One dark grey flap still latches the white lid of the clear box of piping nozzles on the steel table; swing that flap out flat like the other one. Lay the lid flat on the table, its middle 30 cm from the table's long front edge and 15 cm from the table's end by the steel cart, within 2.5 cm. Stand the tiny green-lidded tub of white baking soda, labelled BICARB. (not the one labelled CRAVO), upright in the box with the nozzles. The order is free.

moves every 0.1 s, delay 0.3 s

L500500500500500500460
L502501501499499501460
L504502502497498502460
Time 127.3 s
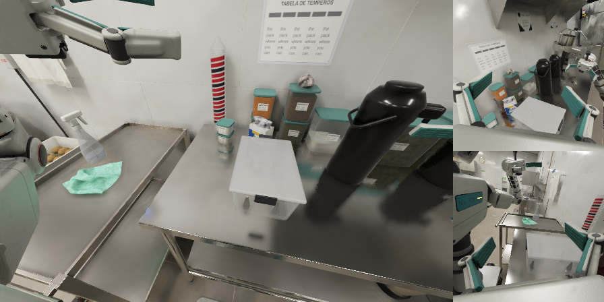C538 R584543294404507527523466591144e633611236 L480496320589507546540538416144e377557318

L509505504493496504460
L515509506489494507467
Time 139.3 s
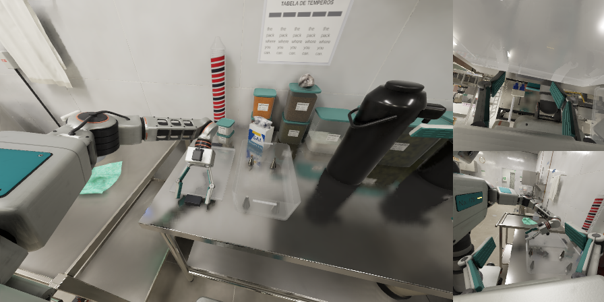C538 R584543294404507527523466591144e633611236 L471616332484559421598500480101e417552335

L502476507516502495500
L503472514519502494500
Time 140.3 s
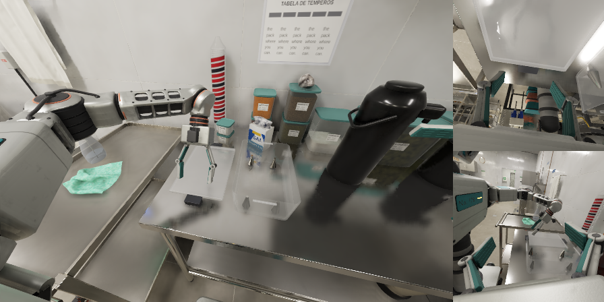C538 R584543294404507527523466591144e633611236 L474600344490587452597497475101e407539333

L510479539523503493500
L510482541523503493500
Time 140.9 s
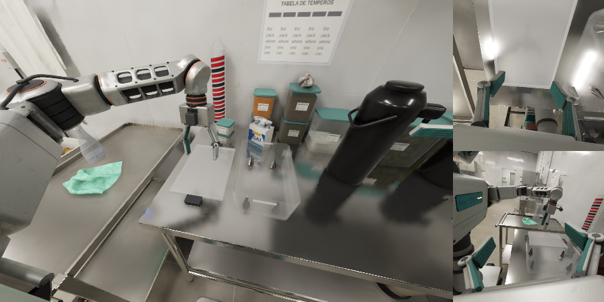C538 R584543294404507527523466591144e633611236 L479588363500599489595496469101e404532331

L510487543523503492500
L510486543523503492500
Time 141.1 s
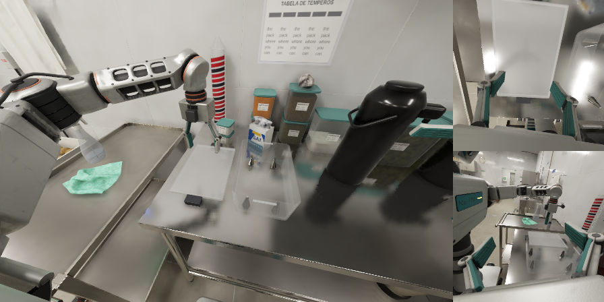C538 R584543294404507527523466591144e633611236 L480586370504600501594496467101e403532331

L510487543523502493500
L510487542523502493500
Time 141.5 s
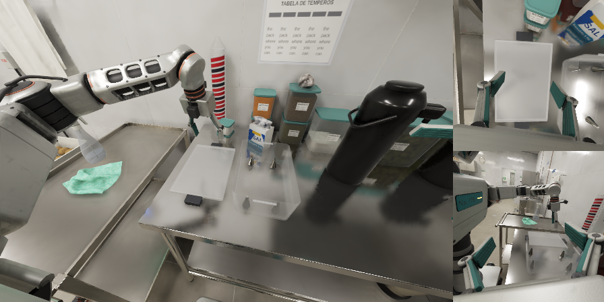C538 R584543294404507527523466591144e633611236 L483581384513596526593497464101e400534330

L506492523513501496500
L503495513508501497500
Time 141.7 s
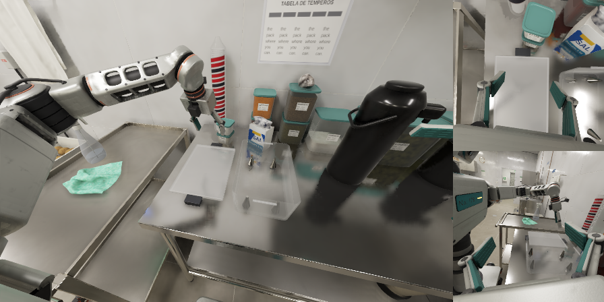C538 R584543294404507527523466591144e633611236 L485579391517591538593498462101e399535330

hold
hold
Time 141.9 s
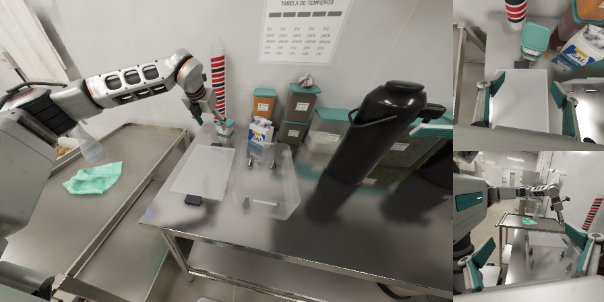C538 R584543294404507527523466591144e633611236 L487577397520586547592499461101e399537330

hold
hold
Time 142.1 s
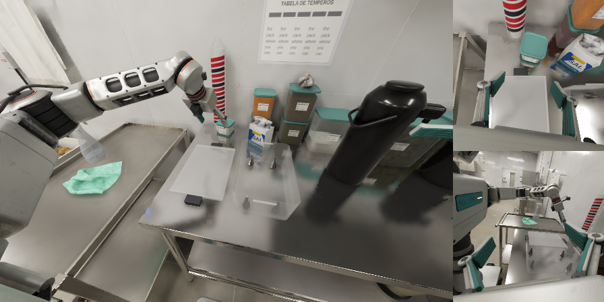C538 R584543294404507527523466591144e633611236 L488576400522583552592500461101e398538330

L503503507
L506506515
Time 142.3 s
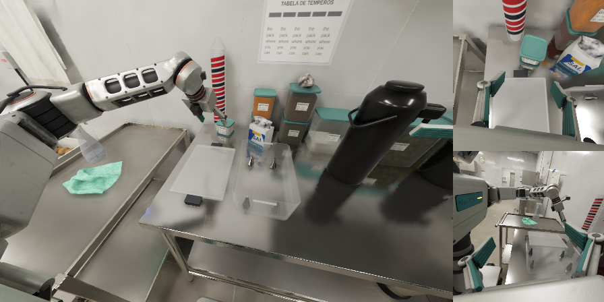C538 R584543294404507527523466591144e633611236 L488576400523582553592500460101e398538330

L513511529
L518516540500501500500
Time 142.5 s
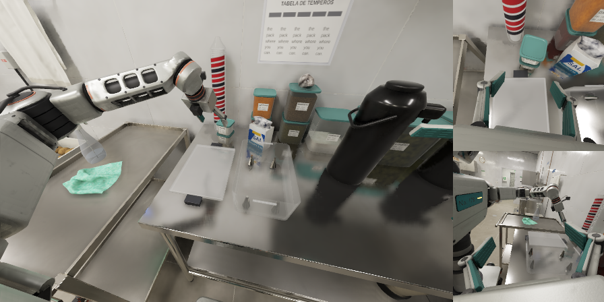C538 R584543294404507527523466591144e633611236 L488576400523582553592500460101e398538330

L522522548
L522528550501501500500
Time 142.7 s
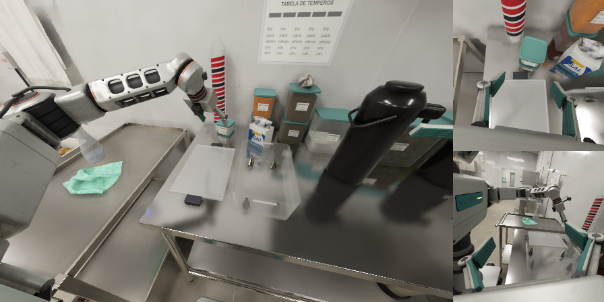C538 R584543294404507527523466591144e633611236 L489577403523582552592500460101e399539330

L521533546
L519535541
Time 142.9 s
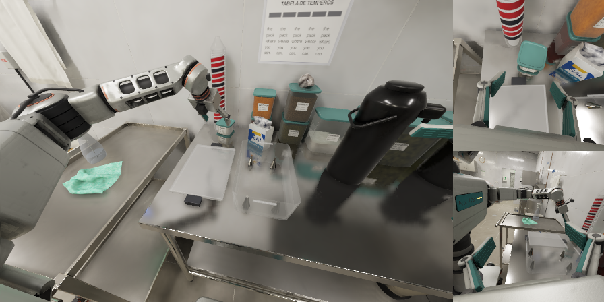C538 R584543294404507527523466591144e633611236 L492580409523582552592499460101e404540332

L515532532
L512526525
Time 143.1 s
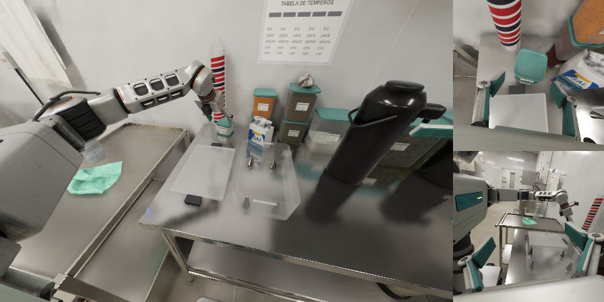C538 R584543294404507527523466591144e633611236 L495584418523582552591499459101e411542334

L508519517
L505511511
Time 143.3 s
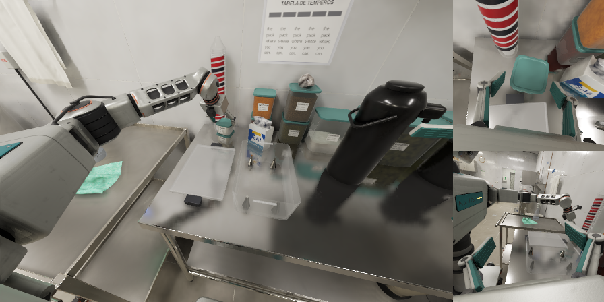C538 R584543294404507527523466591144e633611236 L499590424524582551591500459101e418545335

L502506506
hold
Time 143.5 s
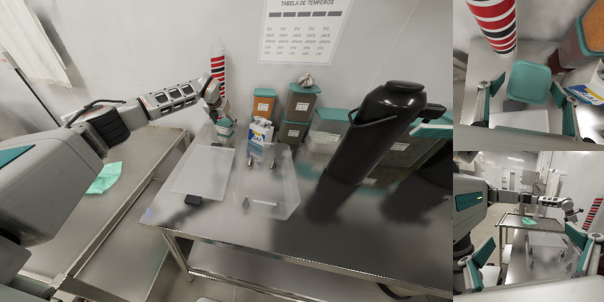C538 R584543294404507527523466591144e633611236 L500594428524582552591500459101e423548336

L500501501
hold
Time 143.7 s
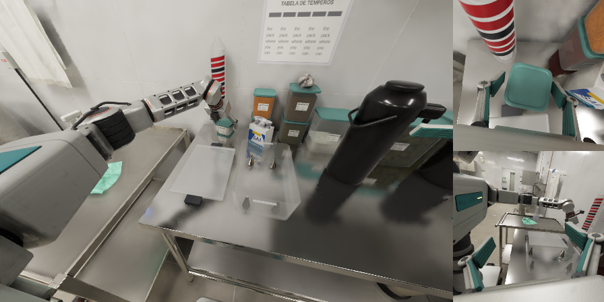C538 R584543294404507527523466591144e633611236 L501596430524582552591500459101e426549336

hold
L500500500500500500460
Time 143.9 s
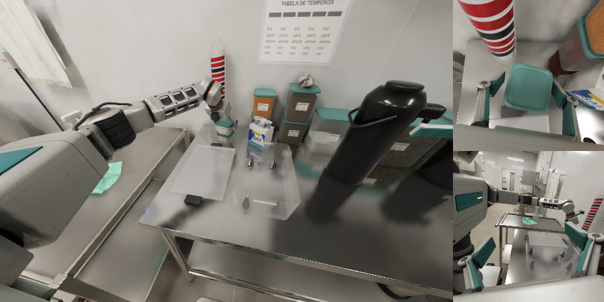C538 R584543294404507527523466591144e633611236 L501597430524582552591500459101e427550336

L500500500500500500460
L500500500500500500460
L500500500500500500460
L500500500500500500460
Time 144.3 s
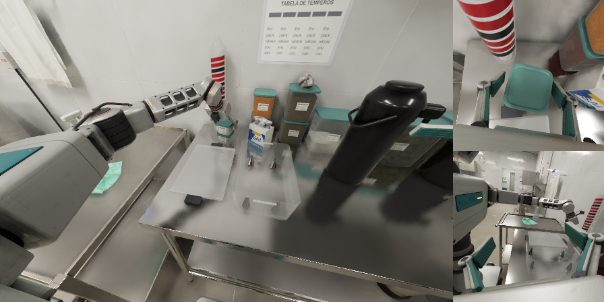C538 R584543294404507527523466591144e633611236 L501597430524582553591500459101e427550336

L500500500500500500490
L500497499500500500490
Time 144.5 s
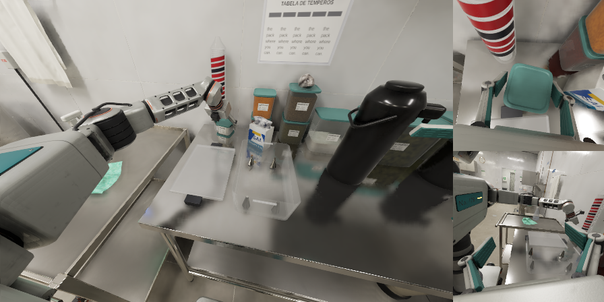C538 R584543294404507527523466591144e633611236 L501597430524582553591500459081e427550336

L499493498500500500490
L499485493
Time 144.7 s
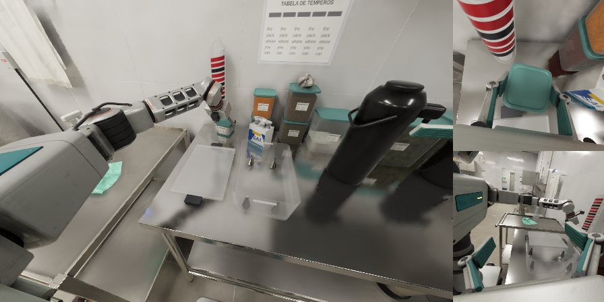C538 R584543294404507527523466591144e633611236 L501597430524582553591500459080e427550336

L499476487
L500471476
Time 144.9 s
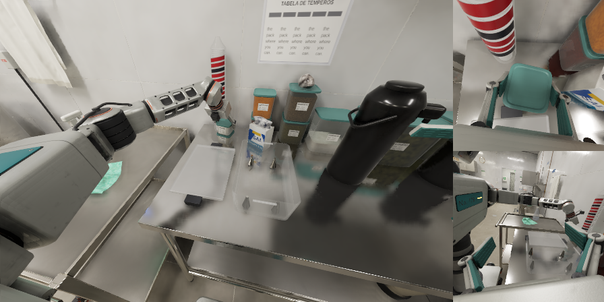C538 R584543294404507527523466591144e633611236 L501597430524582552591500459080e427550336

L502470464
L504473453
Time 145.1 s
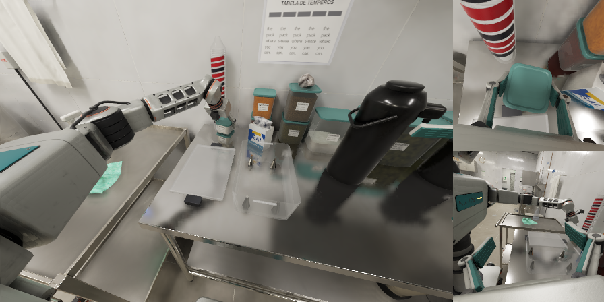C538 R584543294404507527523466591144e633611236 L501594429524582553591500459080e426549336

L506476444
L507478440
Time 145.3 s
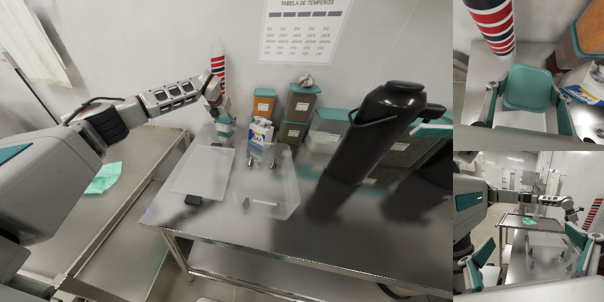C538 R584543294404507527523466591144e633611236 L501589425524581553591500459080e423546336

L509481438
L515484439499498501500
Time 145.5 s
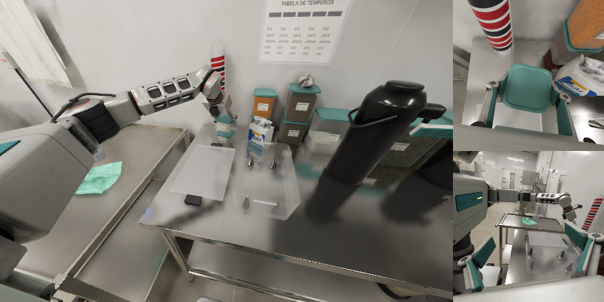C538 R584543294404507527523466591144e633611236 L502585418524581553591500459080e419544335

L523488442499497501500
L532492445499495501500
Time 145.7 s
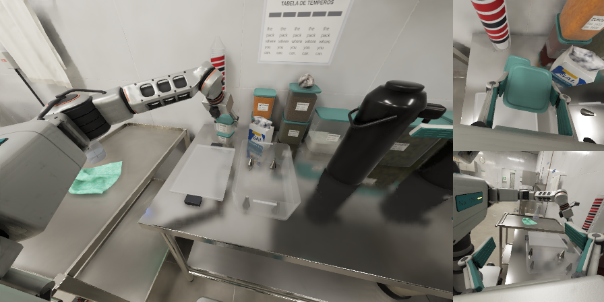C538 R584543294404507527523466591144e633611236 L503581408524581553591500459080e414541335

L539497448499493500500
L543499449499492500500
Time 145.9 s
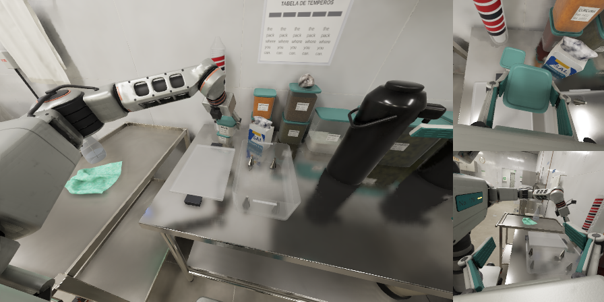C538 R584543294404507527523466591144e633611236 L505578398523581554592500460080e412539334

L545500450500492500500
L546499451500492500500e550479499
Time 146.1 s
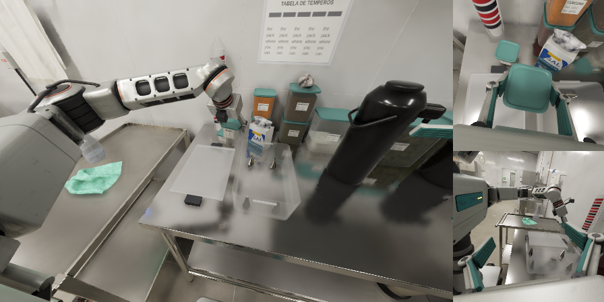C538 R584543294404507527523466591144e633611236 L510577389521581554593500463080e414536334

L545500451500492500500e553478496
L542502453500492500500e550476493
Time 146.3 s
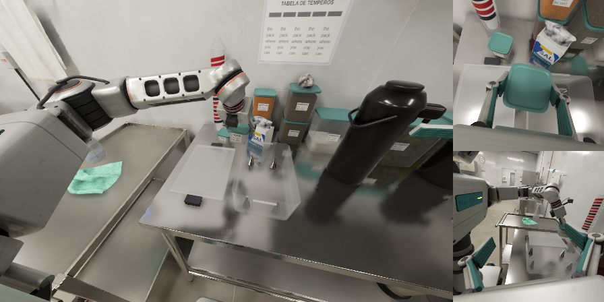C538 R584543294404507527523466591144e633611236 L517577381519582555595500467080e420534335

L536507456499494500500e547478491
L527512463499495500500
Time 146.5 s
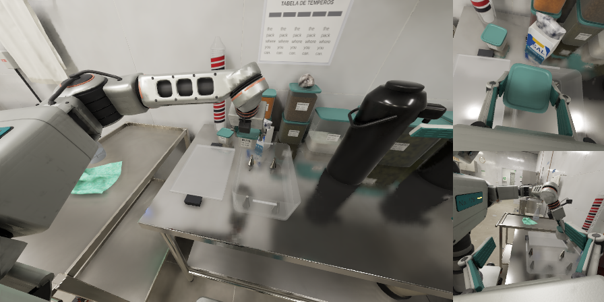C538 R584543294404507527523466591144e633611236 L525577373516581556596500472080e428531335

L516514473
L508513483
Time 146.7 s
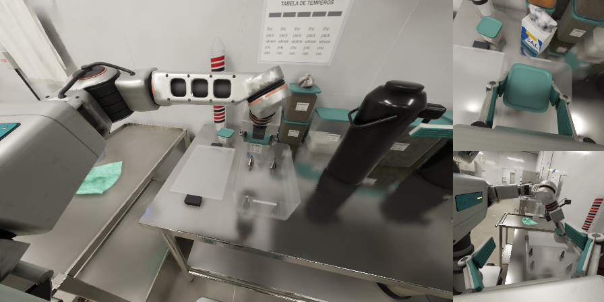C538 R584543294404507527523466591144e633611236 L532578365514581556597500476080e437527334

hold
hold
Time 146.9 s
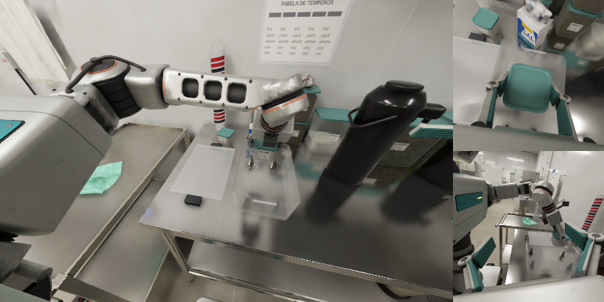C538 R584543294404507527523466591144e633611236 L536580359512582556598500479080e443524332

hold
hold
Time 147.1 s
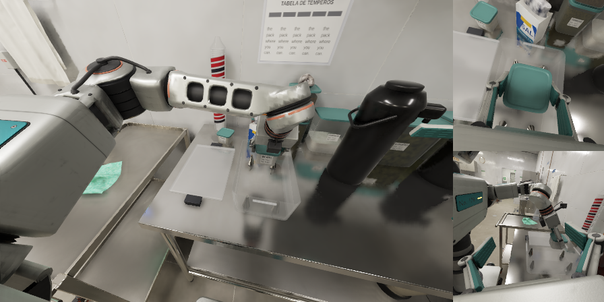C538 R584543294404507527523466591144e633611236 L537582356512582556598500480080e446524332

hold
L500506500
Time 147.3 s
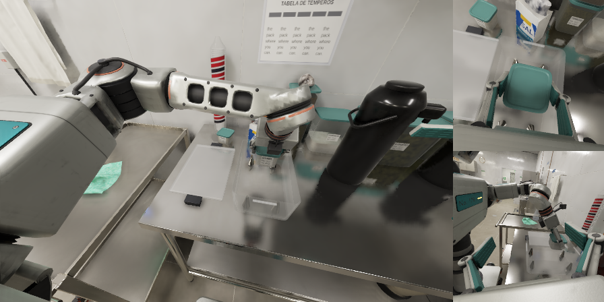C538 R584543294404507527523466591144e633611236 L538582356512582556598500479080e447524332

L500514500
L499528500e503507501
L499539500e503512502
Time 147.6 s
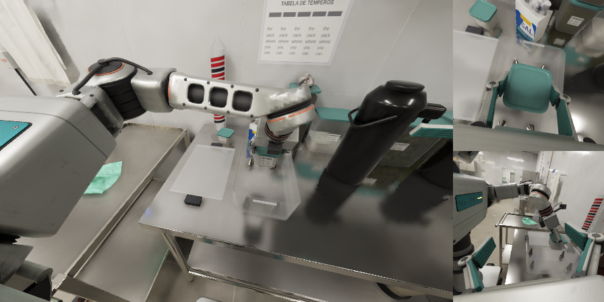C538 R584543294404507527523466591144e633611236 L538582356512582556598500479080e447524332

L499547500e504513502
L500550499e506515502
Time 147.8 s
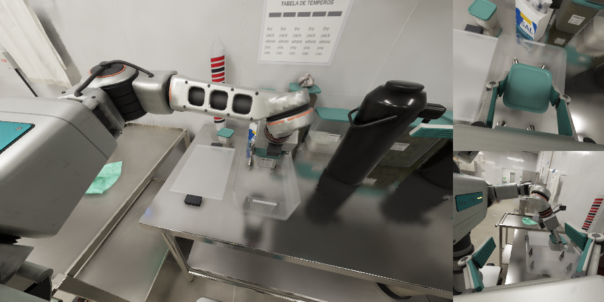C538 R584543294404507527523466591144e633611236 L538585356512582556598500480080e447525332

L500546500e505515502
L500538500
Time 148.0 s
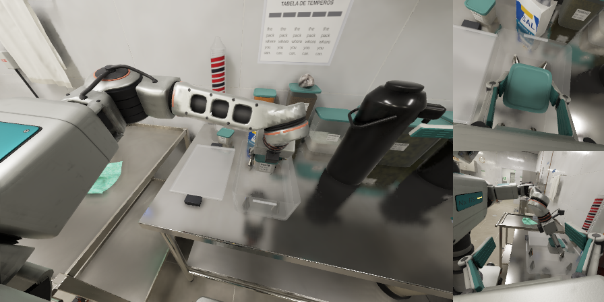C538 R584543294404507527523465591144e633611236 L537592356512582556598500480080e447527333

L499527500
L499519500
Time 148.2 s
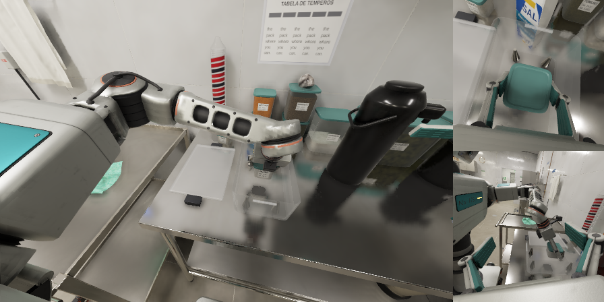C538 R584543294404507527523466591144e633611236 L537600356512582556598500480080e448529333

L500512500
L500508499
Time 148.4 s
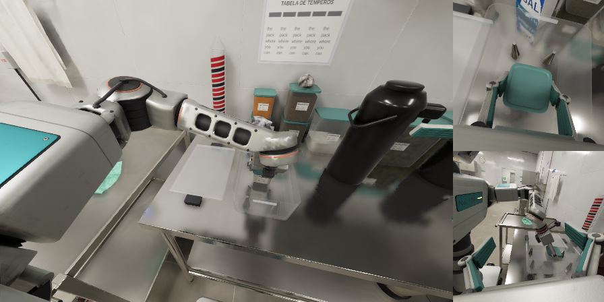C538 R584543294404507527523466591144e633611236 L537606356512582556598500480080e449532333

hold
hold
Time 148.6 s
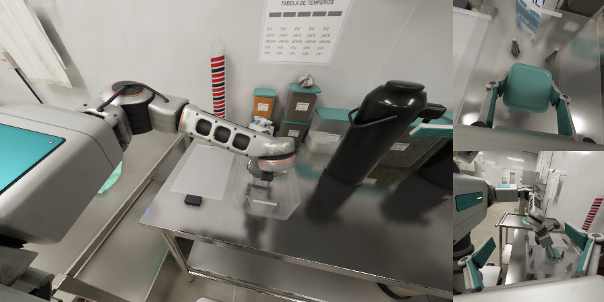C538 R584543294404507527523466591144e633611236 L537609356512582556598500479080e449534333

L500500500
hold
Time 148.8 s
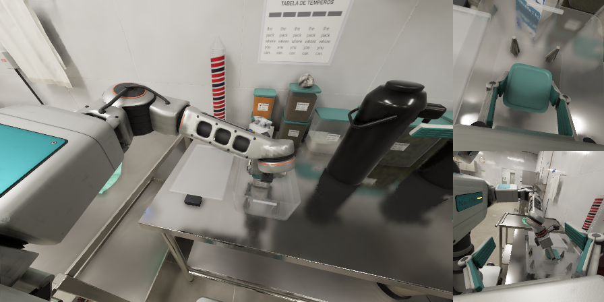C538 R584543294404507527523466591144e633611236 L537611356512582556598500479080e449535333

hold
L500500500501499500521
hold
L500500500
L500500500500500500500
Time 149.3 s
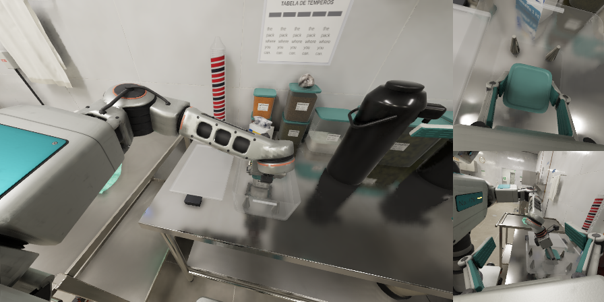C538 R584543294404507527523466591144e633611236 L537611356512582556598500479080e449535333

hold
hold
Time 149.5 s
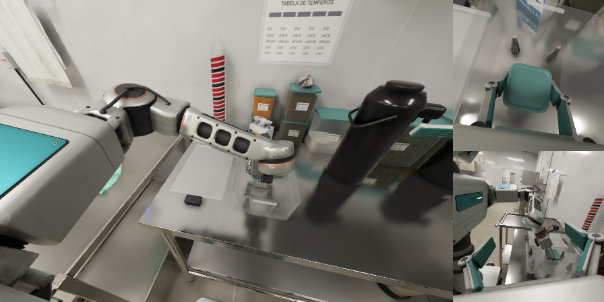C538 R584543294404507527523466591144e633611236 L537611356512581557598500480092e450535333

L500497499
L500490498
L499478496
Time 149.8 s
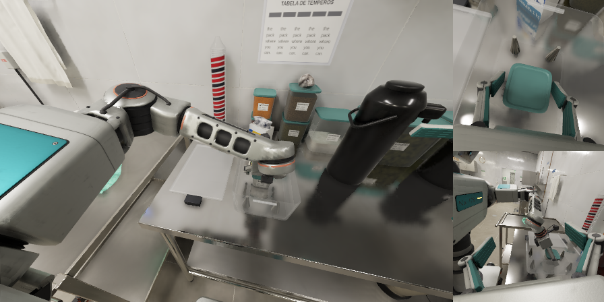C538 R584543294404507527523466591144e633611236 L537611356512581557598500480101e450535333

L498465494
L495453493
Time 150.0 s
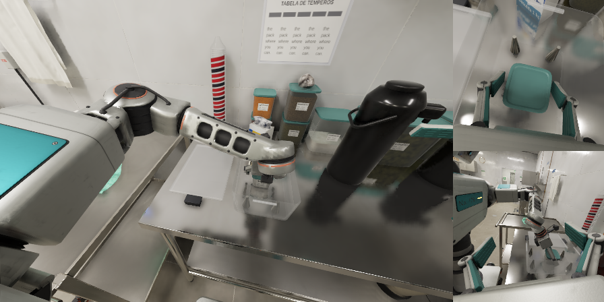C538 R584543294404507527523466591144e633611236 L537610356512582557598500480101e450535333

L490446492
L483441493
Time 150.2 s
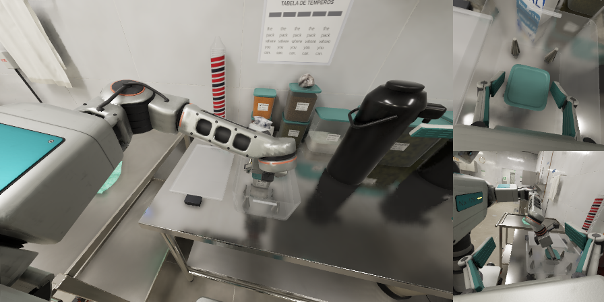C538 R584543294404507527523466591144e633611236 L537607355512581557598500480101e449534333

L476440494
L470440496
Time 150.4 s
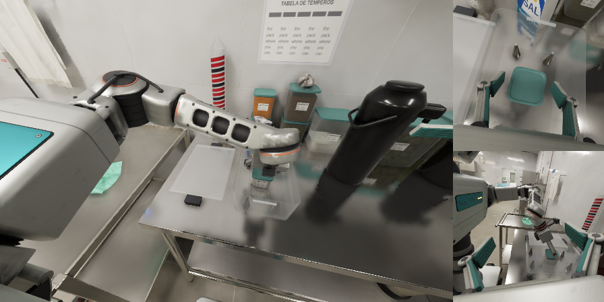C538 R584543294404507527523466591144e633611236 L536599354512581557598500480101e448529333

L468441496
L471449497
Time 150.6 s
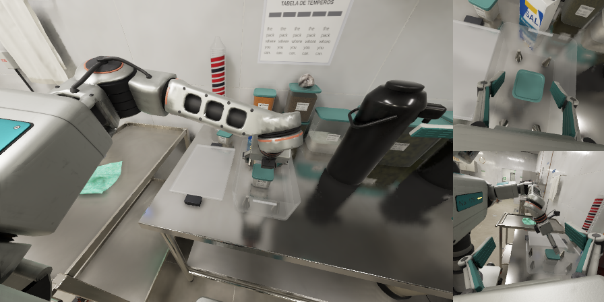C538 R584543294404507527523466591144e633611236 L533589353512581557598500480101e445523332

L477460498
L486474499
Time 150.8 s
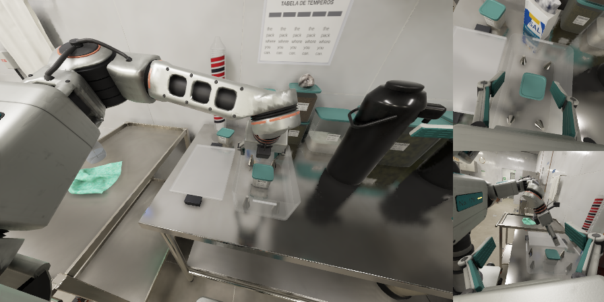C538 R584543294404507527523466591144e633611236 L529579352512581557598500480101e440517331

hold
L497495499
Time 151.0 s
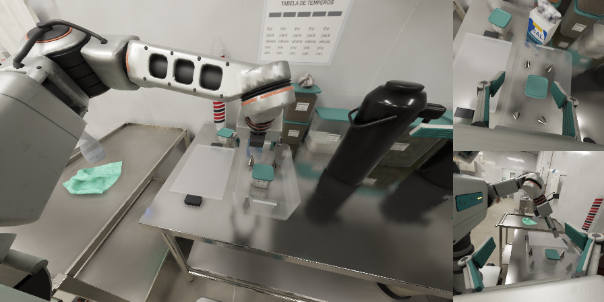C538 R584543294404507527523466591144e633611236 L524571351512581557598500480101e434511329

hold
hold
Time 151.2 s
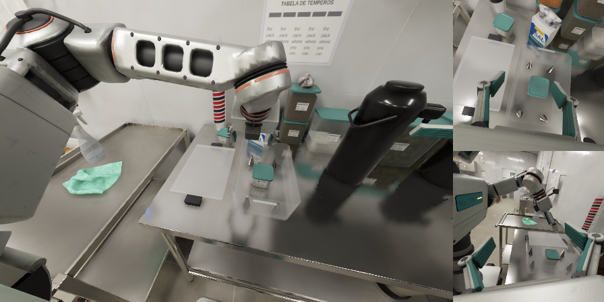C538 R584543294404507527523466591144e633611236 L521567351512581557598500480101e431508328

hold
hold
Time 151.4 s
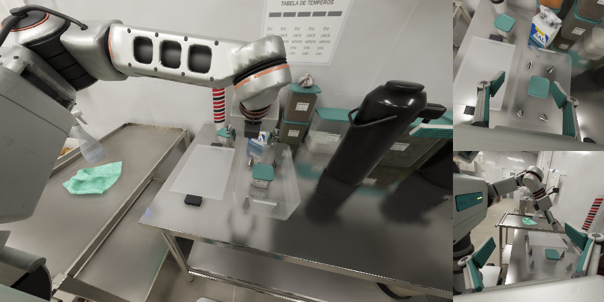C538 R584543294404507527523466591144e633611236 L521566351512582557598500480101e430508328

hold
hold
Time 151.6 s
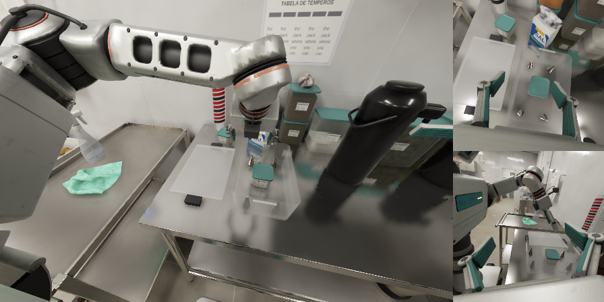C538 R584543294404507527523466591144e633611236 L521566351512582557598500480101e430507327

hold
hold
